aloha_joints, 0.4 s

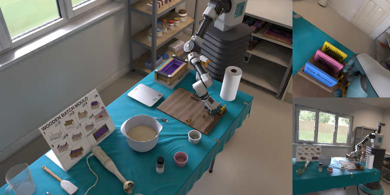R joints 8 45 68 76 -57 -45, 419 -498 22, -4 11 -99, 94 34 0, 27, tips 16 18 107, 16 76 108, 6 44 74, -10 41 66, -21 39 59. Torso joints 407. Base. Camera 1355 -1656 1434, -62 41 -67, 55 83 0
[0.134, 0.789, 1.188, 1.324, -0.992, -0.778, 0.28, 0.016, 0.018, 0.107, 0.016, 0.076, 0.108, 0.006, 0.044, 0.074, -0.010, 0.041, 0.066, -0.021, 0.039, 0.059, 0.407, 0.000, 0.000, 0.000]

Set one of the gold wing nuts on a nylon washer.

[0.149, 0.773, 1.158, 1.318, -0.990, -0.802, 0.28, 0.016, 0.018, 0.107, 0.016, 0.076, 0.108, 0.006, 0.044, 0.074, -0.010, 0.041, 0.065, -0.021, 0.039, 0.058, 0.407, 0.000, 0.000, 0.000]
